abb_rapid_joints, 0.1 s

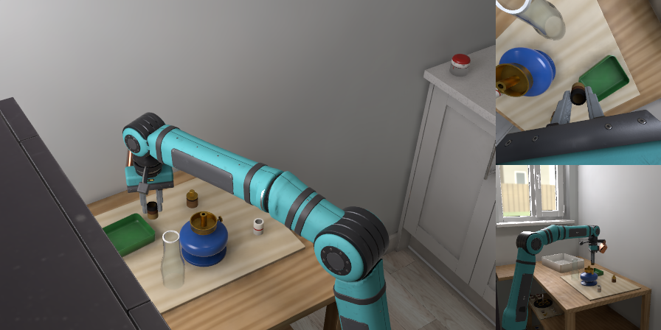R joints -41 10 83 0 87 41, 588 465 141, -1 -1 -100, 0 100 -1, 26. Camera -767 530 1374, 76 -17 -63, -20 -98 2
MoveAbsJ [-41.5,10.3,83.2,-0.1,86.8,41.4], vmax, fine, tool0;
g_MoveTo 25.8;

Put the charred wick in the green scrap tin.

MoveAbsJ [-43.3,14.8,80.4,0.1,84.8,43.3], vmax, fine, tool0;
g_MoveTo 19.9;
